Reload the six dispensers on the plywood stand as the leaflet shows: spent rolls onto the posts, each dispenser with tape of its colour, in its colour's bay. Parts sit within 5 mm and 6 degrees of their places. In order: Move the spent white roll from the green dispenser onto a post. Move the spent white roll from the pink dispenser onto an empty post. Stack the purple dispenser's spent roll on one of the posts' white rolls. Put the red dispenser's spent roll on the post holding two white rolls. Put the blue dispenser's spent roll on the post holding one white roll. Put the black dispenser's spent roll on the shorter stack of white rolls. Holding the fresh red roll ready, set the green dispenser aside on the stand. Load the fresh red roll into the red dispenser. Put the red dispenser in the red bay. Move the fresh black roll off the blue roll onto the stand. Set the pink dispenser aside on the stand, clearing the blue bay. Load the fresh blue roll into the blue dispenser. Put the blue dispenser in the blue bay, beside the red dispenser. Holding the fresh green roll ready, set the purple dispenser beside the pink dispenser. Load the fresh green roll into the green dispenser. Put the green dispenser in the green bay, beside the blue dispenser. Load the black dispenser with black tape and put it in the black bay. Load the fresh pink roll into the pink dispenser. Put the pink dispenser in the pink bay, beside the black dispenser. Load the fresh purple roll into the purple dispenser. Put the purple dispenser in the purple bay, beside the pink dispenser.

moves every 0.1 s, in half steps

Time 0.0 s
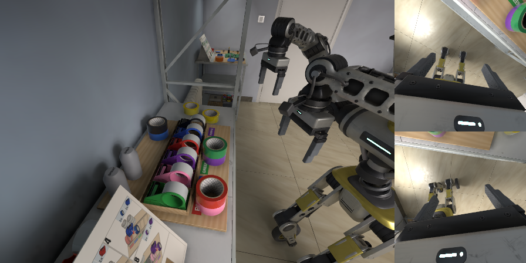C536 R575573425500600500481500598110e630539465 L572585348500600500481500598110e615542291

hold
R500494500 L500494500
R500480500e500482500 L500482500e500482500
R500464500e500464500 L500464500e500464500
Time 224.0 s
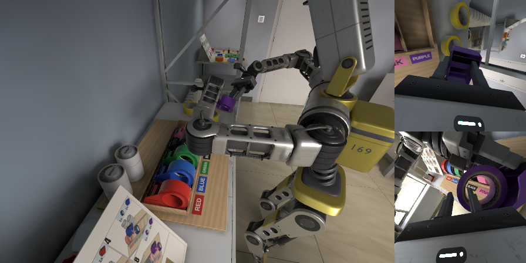C536 R543592440442545432444538573033e642563502 L518601456499566575535430562049e506573344

R522468532504510491500
R522478528507516487500 L494502499498496502500
R521492517510522484500 L484506498492494506500
R518500512512526482500 L476512499487490513500
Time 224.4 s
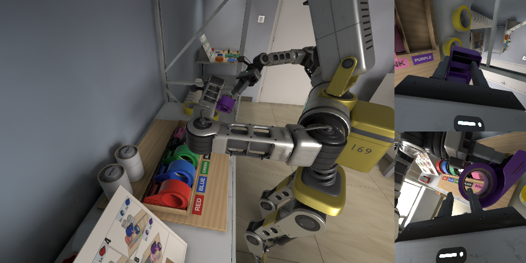C536 R548587446439554442457539581033e649558501 L517602456495567574535432565049e506572345

R516504512512526482500e515458487 L467516499484486517500
R515504514510526482500 L464518498481484520500
R518504512511526480500 L462516498481484522500
R518504512511526480500 L462516498481484522500
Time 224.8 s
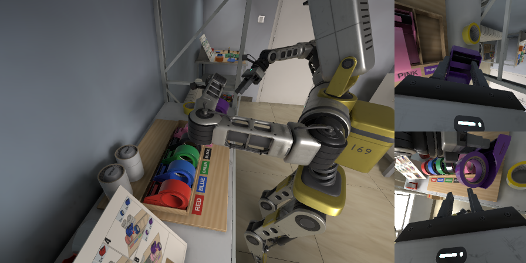C536 R551588449438567460480536591033e652549498 L509606456476575562537448577049e507569351

R518504512510528482500 L462516498481484520500
R518504510510528482500 L462516496481482520500
R520504513510526482500 L462516496481482522500
R518502510510522484500 L462516496481484522500
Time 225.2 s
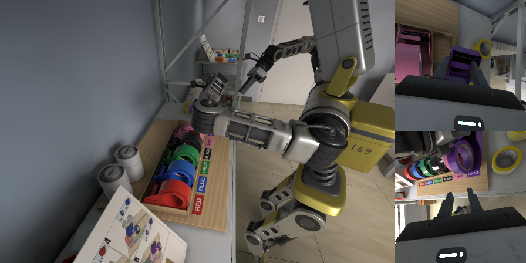C536 R555589451442578478504530595033e652542495 L500610455455577546533466588049e510566360

R512502509507518487500e491484494 L462516496481484522500e517486541
R507502504504510493500e494498501 L464514496481484522500
L464512498481484522500
L464512496481484520500
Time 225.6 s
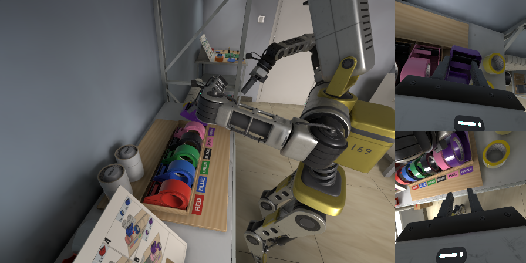C536 R557589453445582486514526596033e651540494 L491614455437573528526486596049e514564369

R500500500 L468512495482486518500
L474510496486488515500
L482506498490492510500
L490502500495496505500
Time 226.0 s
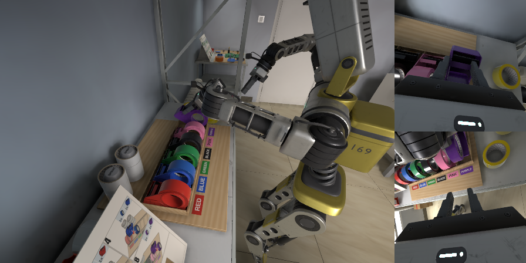C536 R557589453445582486514526596033e651540494 L485616454427567515518498598049e518565376

L498500500
hold
hold
L500510500
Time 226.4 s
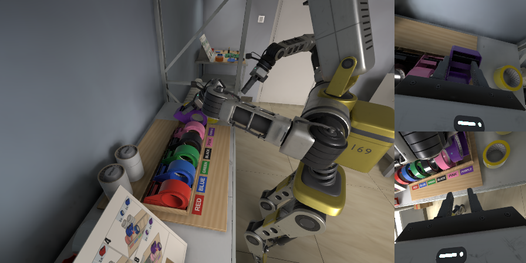C536 R557589453445582486514526596033e651540494 L485616454426566513517500599049e518566377

L500522498500498500500
L502526498
L502526500500498498500
L500528500500500492500
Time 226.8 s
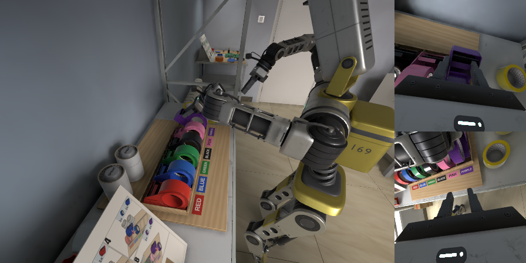C536 R557589453445582486514526596033e651540494 L485622454426566512516500599049e518569377

L498526500500500484500
L496524499497500477500e500506502
L496524501496500472500
L498522502496500470500
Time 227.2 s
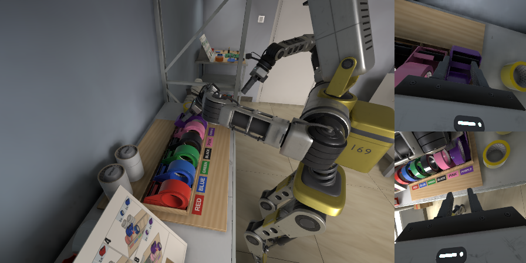C536 R557589453445582486514526596033e651540494 L484628454438578511516499599049e518572377

L498522500495500468500
L498520500494500470500
L498518502496500474500
L498514502498500481500
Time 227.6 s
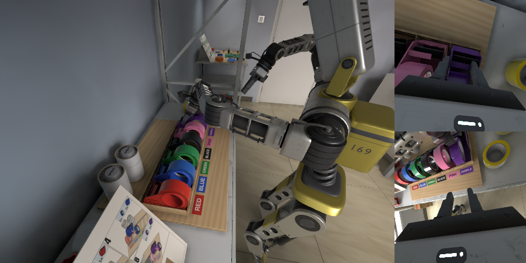C536 R557589453445582486514526596033e651540494 L483633454457590507515500599049e519575380

L498508500499500487500
L498506500498500489500
L498506500498500491500
L498504500499500494500
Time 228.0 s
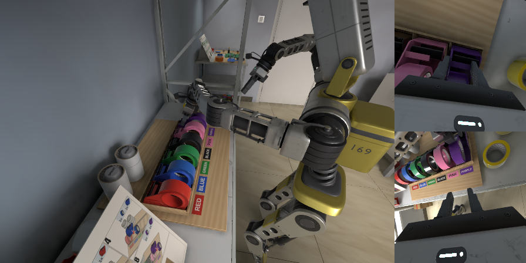C536 R557589453445582486514526596033e651540494 L483635454464593506515499599049e521577382

hold
hold
hold
L500500500500500502511
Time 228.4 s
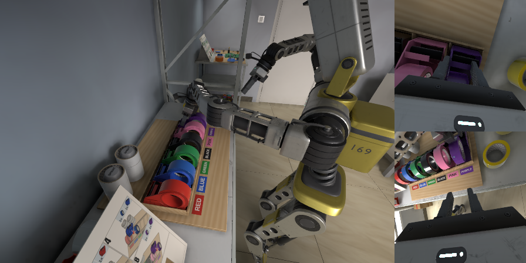C536 R557589453445582486514526596033e651540494 L482635454465594506515499599049e521577382

hold
hold
hold
L502492498
L509476498
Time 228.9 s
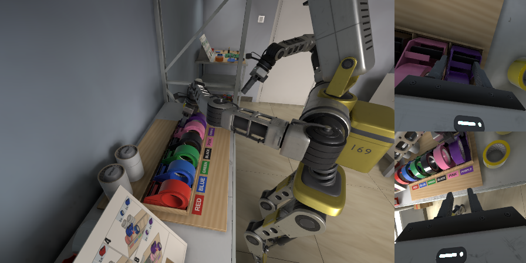C536 R557589453445582486514526596033e651540494 L482635454465593506515500599060e521577381

L515456495500502500500
L525440487500506498500e481460475
L533430473500514498500
L542428458498520500500
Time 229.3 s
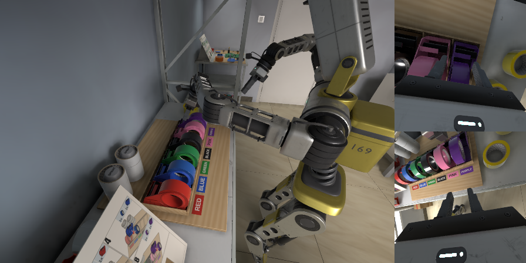C536 R557589453445582486514526596033e651540494 L487624452465593508519499598060e516569375

L552436452498520500500
L566448451498516498500
L576458452498512498500e484470451
L580464452498508500500e490472461
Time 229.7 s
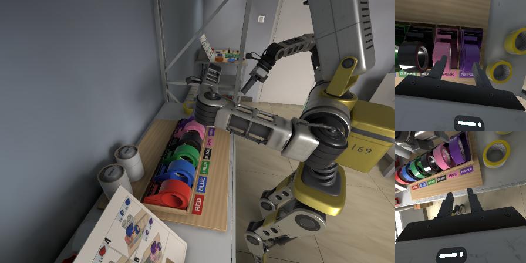C536 R557589453445582485514526596033e651540494 L502610440467594512533499594060e511562362

L582468455498506500500e494476470
L584470455498506498500e497478477
L581472457498506498500
L577474460498506500500
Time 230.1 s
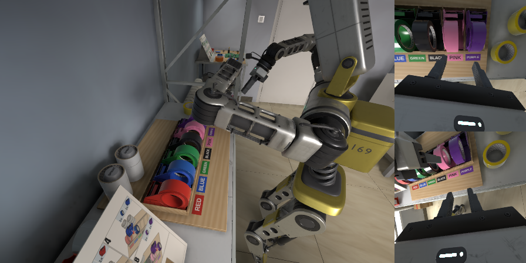C536 R557589453445582486514526596033e651540494 L520603430468594514538500592060e510557356

L563480465
L544486477500502498500
L525492487
hold
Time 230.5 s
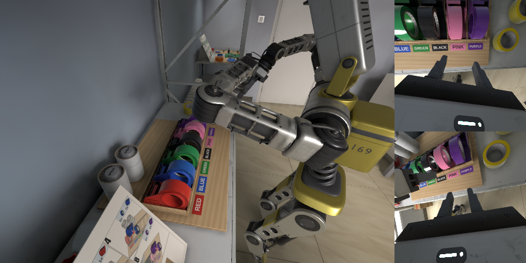C536 R557589453445582486514526596033e651540494 L530599425468594515540499592060e510554355

L502500498
hold
hold
hold
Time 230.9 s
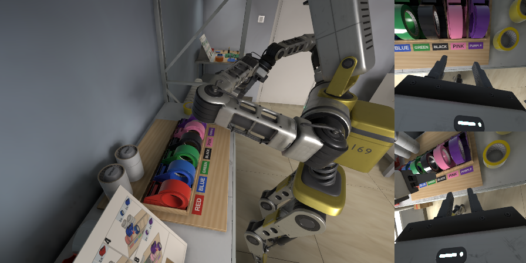C536 R557589453445582486514526596033e651540494 L531599424468594514540499592060e510554355

hold
hold
hold
hold
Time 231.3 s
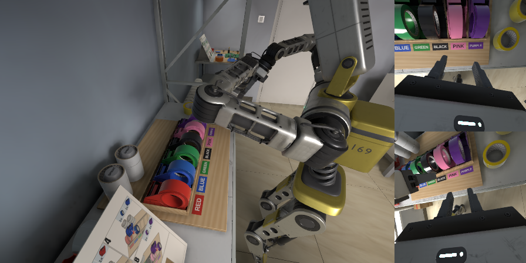C536 R557589453445582486514526596033e651540494 L531599424468594514540500592060e510554355

done
